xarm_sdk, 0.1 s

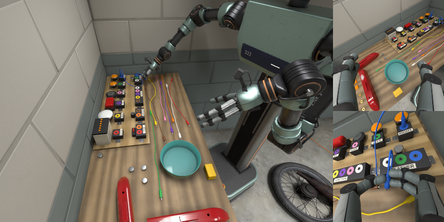R 432 -633 58, 73 -9 -68, -37 -89 -28, 4, tips 0 -13 129, 12 9 129, -12 9 130. L 498 115 365, 56 -56 -61, -79 -57 -22, 126, tips 0 75 145, 12 -74 147, -12 -74 147. Base. Camera 810 386 710, -37 -64 -67, -88 48 2
right.set_servo_cartesian([432.3, -632.9, 58.2, -157.8, -42.9, -38.0])
right.set_gripper_position(28)
right.move_thumb(0.0, -12.7, 128.9)
right.move_index(11.5, 8.6, 128.6)
right.move_middle(-11.5, 8.5, 130.5)
left.set_servo_cartesian([498.5, 114.9, 364.8, -160.5, -49.6, -69.6])
left.set_gripper_position(850)
left.move_thumb(0.0, 75.1, 145.4)
left.move_index(11.5, -74.1, 146.5)
left.move_middle(-11.5, -74.1, 146.5)
base.move(0.0, 0.0, 0.0)

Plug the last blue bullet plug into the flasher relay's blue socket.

right.set_servo_cartesian([422.3, -643.9, 76.2, -150.6, -53.3, -43.1])
right.set_gripper_position(0)
right.move_thumb(0.0, -0.4, 120.7)
right.move_index(11.5, 1.7, 124.9)
right.move_middle(-11.5, -3.6, 123.3)
left.set_servo_cartesian([498.3, 114.8, 364.8, -160.5, -49.6, -69.6])
base.move(0.0, -0.1, 0.0)
